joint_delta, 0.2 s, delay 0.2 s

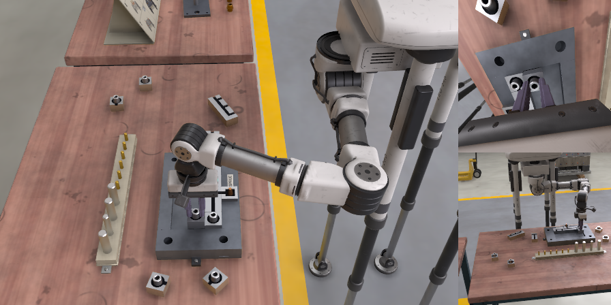R joints -90 90 83 114 -93 -96 68, 615 244 931, 0 0 -100, 100 -5 0, 19. Torso joints 631. Base. Camera 582 1038 1895, -4 -71 -70, -100 7 -1

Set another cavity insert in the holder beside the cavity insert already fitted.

R498491510501511505502481
